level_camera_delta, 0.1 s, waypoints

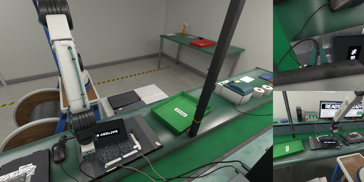R -218 596 354, -9 100 -4, -43 0 90, 11. Camera 1394, 0 56 83, 100 0 0

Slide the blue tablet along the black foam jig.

R495508496500499500513
